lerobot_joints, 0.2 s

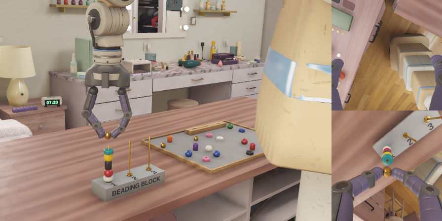R joints 99 2 -116 68 -69 18 -44, 452 -120 148, 0 0 -100, -93 -36 0, 10, tips 0 -13 146, 0 14 146. L joints 124 23 -123 79 -79 34 -130, 454 282 307, 0 0 -100, 0 -100 0, 126, tips 0 75 146, 0 -74 147. Torso joints 632. Base. Camera 55 604 410, 33 -91 -25, -93 -35 4
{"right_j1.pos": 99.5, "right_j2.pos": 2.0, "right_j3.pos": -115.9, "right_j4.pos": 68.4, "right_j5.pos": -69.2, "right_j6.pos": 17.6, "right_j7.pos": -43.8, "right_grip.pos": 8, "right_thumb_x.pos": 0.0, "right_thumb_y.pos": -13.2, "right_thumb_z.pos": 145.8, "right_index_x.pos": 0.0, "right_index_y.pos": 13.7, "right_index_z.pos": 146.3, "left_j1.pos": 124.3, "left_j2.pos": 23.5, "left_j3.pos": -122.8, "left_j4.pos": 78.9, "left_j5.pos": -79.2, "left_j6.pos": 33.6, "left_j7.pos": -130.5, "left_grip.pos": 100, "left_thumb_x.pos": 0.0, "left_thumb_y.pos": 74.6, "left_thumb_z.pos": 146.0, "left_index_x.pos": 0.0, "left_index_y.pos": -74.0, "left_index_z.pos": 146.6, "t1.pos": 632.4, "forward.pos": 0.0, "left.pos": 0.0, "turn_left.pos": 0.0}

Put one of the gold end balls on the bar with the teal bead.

{"right_j1.pos": 99.3, "right_j2.pos": 2.5, "right_j3.pos": -115.8, "right_j4.pos": 68.9, "right_j5.pos": -69.1, "right_j6.pos": 17.2, "right_j7.pos": -43.8, "right_grip.pos": 0, "right_thumb_x.pos": 0.0, "right_thumb_y.pos": -9.3, "right_thumb_z.pos": 144.2, "right_index_x.pos": 0.0, "right_index_y.pos": 6.1, "right_index_z.pos": 143.8, "left_j1.pos": 124.3, "left_j2.pos": 23.5, "left_j3.pos": -122.8, "left_j4.pos": 78.8, "left_j5.pos": -79.2, "left_j6.pos": 33.6, "left_j7.pos": -130.5, "left_grip.pos": 100, "left_thumb_x.pos": 0.0, "left_thumb_y.pos": 74.6, "left_thumb_z.pos": 146.0, "left_index_x.pos": 0.0, "left_index_y.pos": -74.0, "left_index_z.pos": 146.6, "t1.pos": 632.4, "forward.pos": 0.0, "left.pos": 0.0, "turn_left.pos": 0.0}
